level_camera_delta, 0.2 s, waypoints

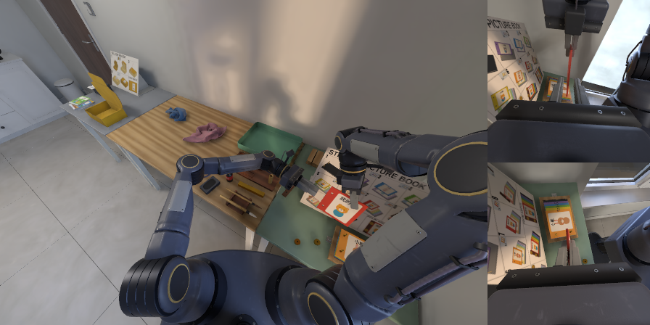R 369 504 240, 25 83 -50, -62 -26 -74, 3. L 266 541 314, 76 3 -65, -62 -26 -74, 20. Base. Head 4 50. Camera 1518, 0 77 64, 100 0 0

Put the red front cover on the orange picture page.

R500500500500500500497 L509501493 B500500500
